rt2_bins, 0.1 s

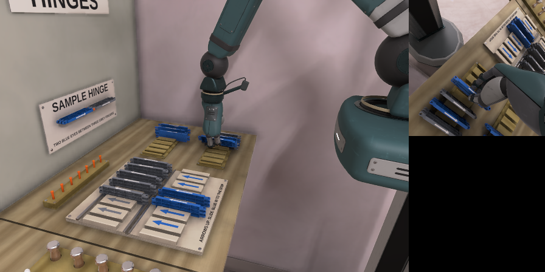R 466 -85 58, 8 -60 -80, -10 79 -60, 4, tips 15 37 125, 24 56 125, 6 56 125. Base. Camera 215 647 414, 34 -85 -41, -92 -39 4

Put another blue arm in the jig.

0 126 141 133 128 128 130 255 128 128 128 128 128 128 128 128 128 128 128 128
